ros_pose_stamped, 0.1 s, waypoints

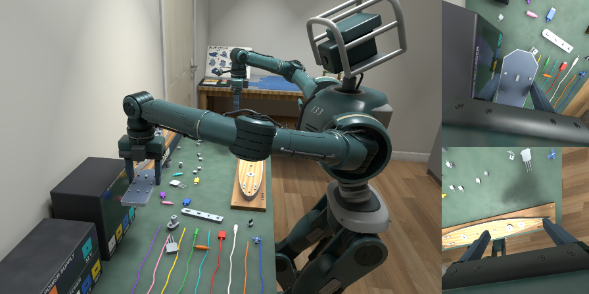R 379 -379 230, -1 0 -100, -2 -100 0, 110. L 587 263 203, 0 0 -100, -100 -5 0, 62. Base. Camera 313 999 655, 9 -90 -42, -99 -11 3
right_pose: {position: {x: 0.3792, y: -0.3794, z: 0.2298}, orientation: {x: 1.000, y: -0.011, z: -0.004, w: 0.000}}
right_gripper: {position: 0.1100}
left_pose: {position: {x: 0.5867, y: 0.2631, z: 0.2026}, orientation: {x: 0.725, y: -0.688, z: 0.003, w: 0.001}}
left_gripper: {position: 0.0616}
base: {forward: 0.0000, left: 0.0000, turn_left: 0.000}

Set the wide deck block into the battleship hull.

right_pose: {position: {x: 0.3796, y: -0.3801, z: 0.2286}, orientation: {x: 1.000, y: -0.011, z: -0.005, w: -0.007}}
left_pose: {position: {x: 0.5863, y: 0.2626, z: 0.2155}, orientation: {x: 0.722, y: -0.692, z: 0.004, w: 0.000}}
left_gripper: {position: 0.0567}
base: {forward: -0.0004, left: -0.0005, turn_left: 0.000}
